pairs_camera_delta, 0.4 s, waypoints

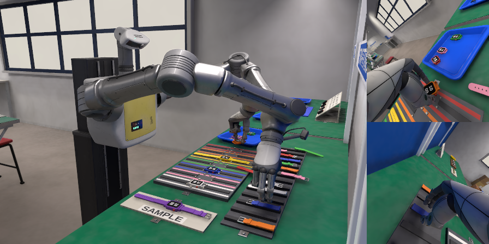R 244 207 824, 0 97 25, -49 22 -85, 29, tips 15 28 134, 26 73 135, 7 73 135, -11 43 71. L 254 77 1297, 1 97 24, 45 21 -87, 20, tips 14 -25 134, 16 -74 135, 7 -48 68, -11 -47 60. Base. Camera 444, -1 -97 -24

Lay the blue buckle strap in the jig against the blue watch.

R: position x=+3 y=+11 z=-8 rotation rx=-0.3 ry=+0.0 rz=-0.4 grip=+1 thumb thumb_x=+0 thumb_y=-1 thumb_z=+1 index index_x=+0 index_y=+0 index_z=+0 middle middle_x=+0 middle_y=-1 middle_z=+0 ring ring_x=+0 ring_y=+0 ring_z=-1 | L: position x=-38 y=+15 z=-49 rotation rx=+0.3 ry=+40.5 rz=+10.3 grip=-15 thumb thumb_x=+0 thumb_y=-11 thumb_z=-2 index index_x=+1 index_y=+9 index_z=-2 middle middle_x=+0 middle_y=+0 middle_z=+0 ring ring_x=+0 ring_y=+1 ring_z=+0 | base forward=+0 left=+0 turn_left=+0.0
